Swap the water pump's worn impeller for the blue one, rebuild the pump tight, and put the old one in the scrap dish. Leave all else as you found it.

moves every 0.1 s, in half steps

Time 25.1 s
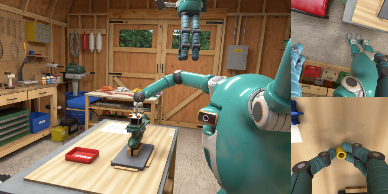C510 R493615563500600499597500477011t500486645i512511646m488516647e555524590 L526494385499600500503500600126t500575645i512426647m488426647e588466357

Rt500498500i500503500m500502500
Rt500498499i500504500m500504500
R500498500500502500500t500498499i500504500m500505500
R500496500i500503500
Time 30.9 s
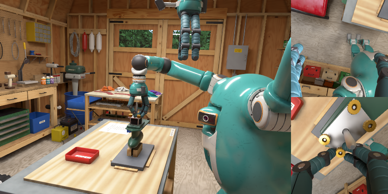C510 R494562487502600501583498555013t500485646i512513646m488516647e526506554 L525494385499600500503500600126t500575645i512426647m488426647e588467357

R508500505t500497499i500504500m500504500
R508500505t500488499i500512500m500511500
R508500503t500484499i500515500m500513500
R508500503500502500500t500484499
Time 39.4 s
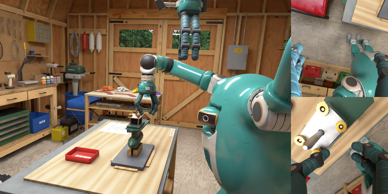C510 R503561494502600501584498554038t500475644i512530646m488530647e531505562 L525494385499600500503501600126t500575645i512426647m488426647e588467357

R471500498t500495501
R470500488t500491502
R476500481t500490502
R483500479t500491502
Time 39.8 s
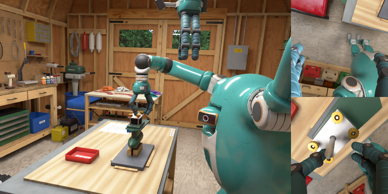C510 R497561492502600501585498553043t500470645i512530646m488530647e529506559 L525494385499600499503501600126t500575645i512426647m488426647e588467357

R494500479
R502500482t500501500
R502500489
R500500496
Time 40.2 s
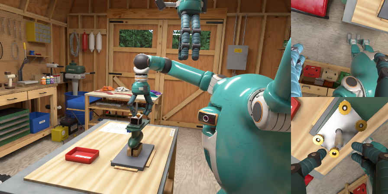C510 R497561488502600501584498554045t500467646i512530646m488530647e527506556 L526493385499600500503501600126t500575645i512426647m488426647e588467357

hold
hold
R495502498t500505500i500496501m500495500
R492504495500498500500t500506500i500495501m500494500
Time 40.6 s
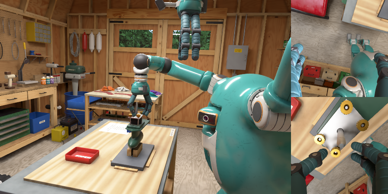C510 R496561488502600501584498554040t500471646i512528647m488528647e527506555 L526493385499600500503501600126t500575645i512426647m488426647e588467357

R492504495t500506500i500495500
R494502496500498500500t500506500i500494500m500494500
R494500496500498500500t500506500i500494500m500494500
R494500496500498500500t500506500i500494500m500494500
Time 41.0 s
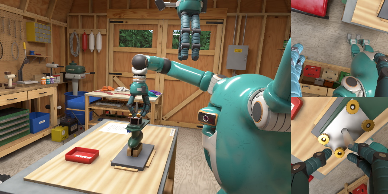C510 R495561487502600501583498555026t500478646i512521647m488521647e526506554 L526494385499600500503501600126t500575645i512426647m488426647e588467357

R497500497500498500500t500506500i500494500m500494500
R499500498500498500500t500506500i500494500m500494500
R500500500500498500500t500506500i500494500m500494500
R500500500500498500500t500506500i500494500m500494500
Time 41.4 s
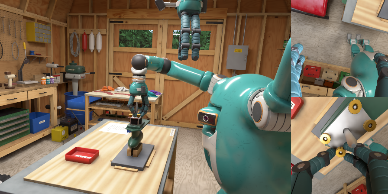C510 R494561487502600501583498556012t500485646i512515647m488514647e526506553 L526494385499600500503500600126t500575645i512426647m488426647e588467357

R498500501500498500500t500506500i500494500m500494500
R497500499500498500500t500501499i500494499m500499499
R497500499500498500500t500504498i500497498m500496498
R498500501500496500500t500508496i500495497m500492497
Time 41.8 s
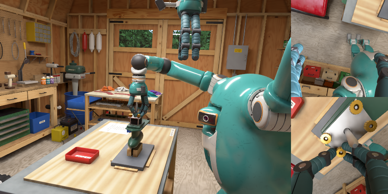C510 R494561487502600501582497558009t500487646i512512647m488514647e526506553 L526494385499600500503500600126t500575645i512426647m488426647e588467357

R498500501500490500500t500511495i500492496m500489496
R499498498500480500500t500510496i500493497m500490496
R499496498498444501500t500510496i500492497e500500500
R500496500498416501500t500509497i500493498m500491497
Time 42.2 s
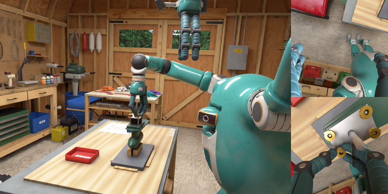C510 R494561486502600501561498579007t500488645i512512646m488513647e526507553 L526494385499600500503500600126t500575645i512426647m488426647e588467357

R500498500500438500500t500508497i500494498
Rt500509496i500493497
R500500500t500509497i500494498
hold
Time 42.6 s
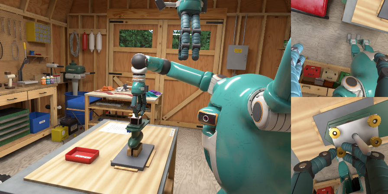C510 R494561486502600502545498589008t500487646i512511647m488513647e525507553 L526494385499600500503500600126t500575645i512426647m488426647e588467357

R500498500t500510496i500493497m500490496
R499490498500510500500
R499478498500522500500
R499470498500534500500t500509496i500494498m500492497
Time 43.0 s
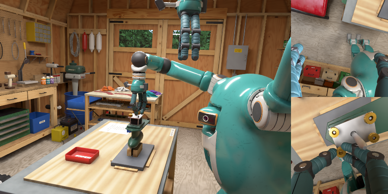C510 R494558486502600501555498584007t500488646i512511646m488513647e526506553 L525494385499600500503500600126t500575645i512426647m488426647e588467357

R503470501500540500500t500508496i500495498
R516476507501530502500t500508497
R529484515500518500500
R550506534500514500500
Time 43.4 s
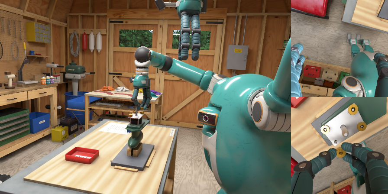C510 R498553488501600501570498571008t500487646i512511646m488513647e528503555 L526494385499600500503500600126t500575645i512426647m488426647e588467357

R568528553500516500500
R573548568500524500500
R570558572500536500500t500510496i500494498
R564566572499546498500t500509496i500495498e561514575
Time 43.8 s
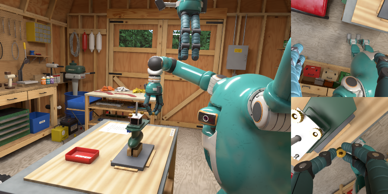C510 R513564503500600501584499554008t500487646i512511647m488513647e537505571 L526494385499600500503500600126t500575645i512426647m488426647e588467357

R560570571499550498500e566514571
R554574574500554500500i500494498
R551578572500556500500t500508497
R546582570500556500500
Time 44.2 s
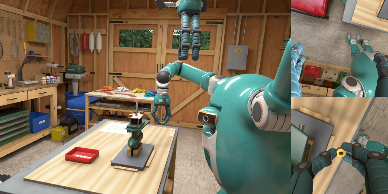C510 R525581519500600500599499516008t500487646i512512647m488513647e552509586 L526493385499600500503500600126t500575645i512426647m488426647e588467357

R539584569500552500500
R530588568500548500500
R521590565500542500500
R502590555498530501500
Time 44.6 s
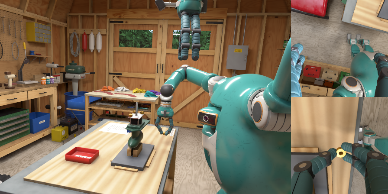C510 R531600534500600500598500482008t500487646i512511647m488513647e565515594 L526494385499600500503500600126t500575645i512426647m488426647e588467357

R486584542500518500500t500510496m500491497
R477564524t500511495i500493497m500490496e484522498
R473542508501502502500i500492497
R482526503
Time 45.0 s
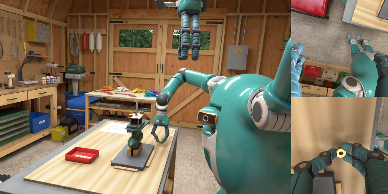C510 R526613538500600500597500476007t500488645i512511647m488513647e564521595 L525494385499600500503500600126t500575645i512426647m488426647e588467357

R496520500t500508497i500495498m500492497
R500510500
hold
Ri500494498
hold
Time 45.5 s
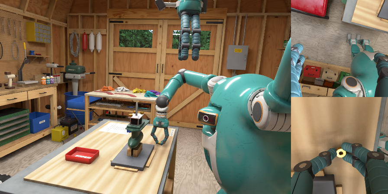C510 R526615538500600500597500476008t500487646i512511647m488513647e563522594 L526494385499600500503500600126t500575645i512426647m488426647e588467357

Rt500507498i500496499m500494498
R500500500500498500500t500502499i500499499m500498499
Rt500499500i500501500m500501500
Rt500498500i500502500m500502500
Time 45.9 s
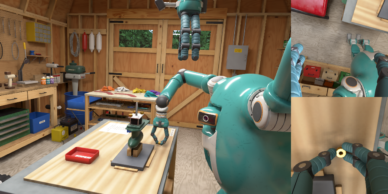C510 R526615538500600500597500477010t500486646i512513647m488514647e563522594 L526494385499600500503501600126t500575645i512426647m488426647e588467357

R500496500t500497500i500503500m500503500
R500476500t500496500i500504500m500504500
R499450498500502500500t500494500i500506500m500506500
R496422495500508500500m500503500
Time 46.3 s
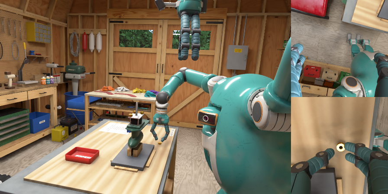C510 R526607538500600500597500476020t500481646i512518647m488519647e564520595 L526493385499600500503501600126t500575645i512426647m488426647e588467357

R491400488500516500500
R483388479500534500500
R475388469501552497500e481460484
R468394461501564497500e465462475
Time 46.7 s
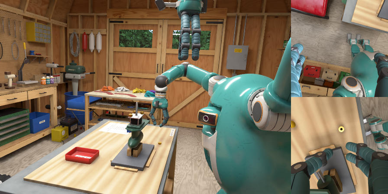C510 R521583533500600501585501448023t500479646i512520647m488520647e565511593 L526494385499600499503501600126t500575645i512426647m488426647e588467357

R461400453499572498500
R456408446499574498500
R451414440501572497500
R444416432501568497500
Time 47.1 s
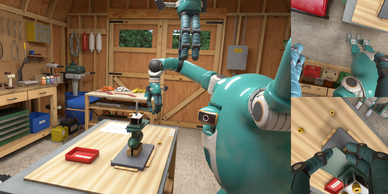C510 R511563520501600501547501412023t500479646i512520647m488520647e553505585 L526494385499600499503501600126t500575645i512426647m488426647e588466357

R440424427500562500500
R440444427500544500500e436470428
R444466433500524500500
R464504456
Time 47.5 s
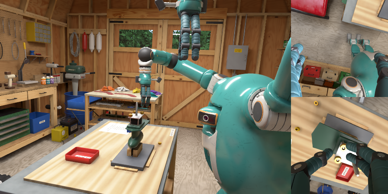C510 R500552505502600502520501402023t500479646i512520647m488520647e539499569 L526494385499600499503501600126t500575645i512426647m488426647e588466357

R484536480
R495546498
R499536503
R500522500
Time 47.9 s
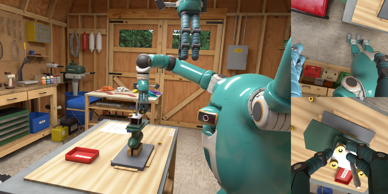C510 R499561504502600501520501402023t500479646i512520647m488520647e536502567 L526493385499600499503501600126t500575645i512426647m488426647e588466357

hold
hold
hold
R503502503t500505500i500495500m500495500
R504504505497500499500t500506500m500494500
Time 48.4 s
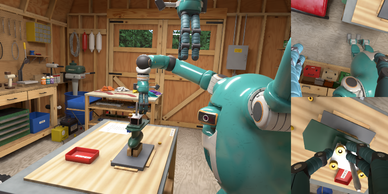C510 R499561504502600501521501402022t500480646i512519647m488519647e536503568 L526494385499600500503500600126t500575645i512426647m488426647e588466357

R501504504t500506500i500495500m500494500
R501502504498498501500t500506500i500494500m500494500
Rt500506500i500495500m500499500
R501500502500496500500t500506500i500494500m500499499
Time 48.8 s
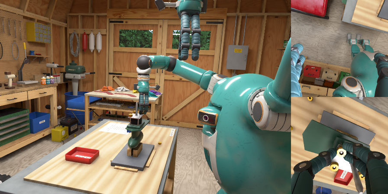C510 R499562504501600500521499402010t500487646i512513647m488515648e537503569 L526494385499600500503500600126t500575645i512426647m488426647e588466357

R501502502502486499500t500504498i500497499m500494498
R500502500500472500500t500508496i500493497m500489496
R497502499500440500500t500510494i500491495m500487495
R498500501500406500500t500512494m500487495
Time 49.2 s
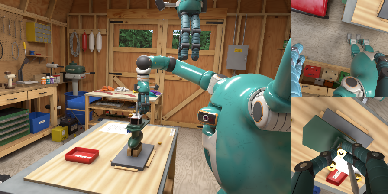C510 R499562504502600500545499411007t500488646i512512647m488514647e536504569 L525494385499600500503500600126t500575645i512426647m488426647e588466357

R497500499498392501500t500510495i500493497m500489496
R499500498498398501500i500494498m500490497e496506500
R500498500501434502500
Rt500510496
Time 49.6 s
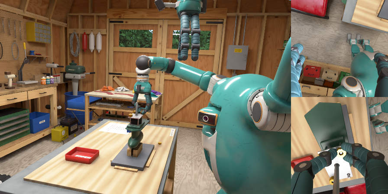C510 R498562504502600500591498458007t500488645i512511646m488513647e535506569 L525494385499600500503501600126t500575645i512426647m488426647e587467357

R500500500500496500500t500511495i500493497m500489496
Rt500510496i500494498m500490497
hold
Rt500508497i500496498m500493497
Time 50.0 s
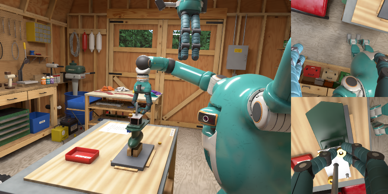C510 R498562504502600500592498460007t500488645i512511646m488513647e535506569 L526494385499600500503500600126t500575645i512426647m488426647e588467357

R501500502500498500500t500503499i500498499m500498499
R503500501500496500500t500499500i500501500m500501500
R504500499500504500500t500498500i500502500m500502500
R506500498500518500500t500497500i500503500m500503500
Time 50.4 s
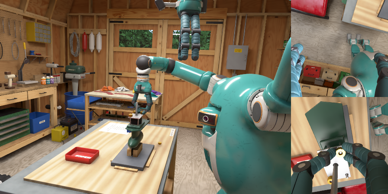C510 R499562504502600500591498458012t500485646i512513646m488515647e535506569 L525494385499600500503500600126t500575645i512426647m488426647e588467357

R507500495500548500500t500497500i500505500m500504500
R507500495502576499500t500488499i500512500m500511499
R506500493502578499500t500482498i500515500m500514499
R503498492500564500500t500484498
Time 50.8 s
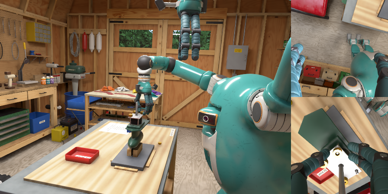C510 R500562503502600501560500420038t500470645i512525646m488526646e535504568 L526494385499600500503500600126t500575645i512426647m488426647e588467357

R502498493500538500500t500494500i500507500m500506500
R502500493t500501501
R503500490
R503500486
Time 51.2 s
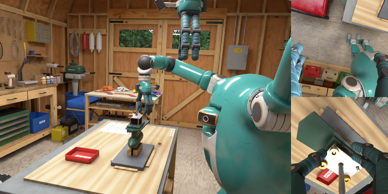C510 R500562501502600501550500414044t500468646i512530647m488530646e535504567 L526494385499600500503501600126t500575645i512426647m488426647e588467357

R498500479
R494500474
R499500470
R509500469t500505499
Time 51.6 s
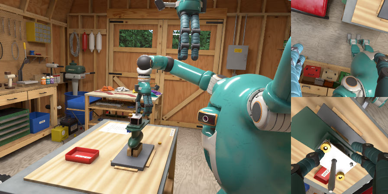C510 R500562496501600501550500414050t500462646i512530647m488530646e532504563 L525494385499600499503501600126t500575645i512426647m488426647e588467357

R515500471
R521500477499500498500t500511498
R528500494t500512498
R528500511
